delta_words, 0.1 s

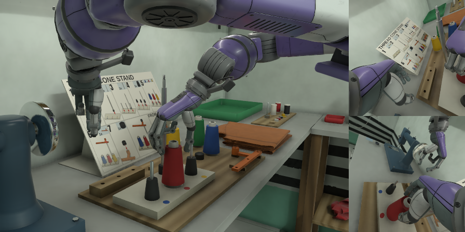R 1 236 723, -1 100 1, -97 -1 -26, 49, tips 15 14 125, 24 78 125, 6 78 125, -10 40 65. L -178 178 684, 0 100 0, 26 0 -96, 35, tips 15 -22 124, 24 -72 125, 6 -72 125, -10 -40 66. Base. Camera 360, 0 21 98, 100 -1 0

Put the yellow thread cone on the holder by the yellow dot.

R right 9 up 27 away 8 cw 1 open 1t500500500i500500500m500500500r500500500 L right 0t500500500i500500500m500500500r500500501 B500500500
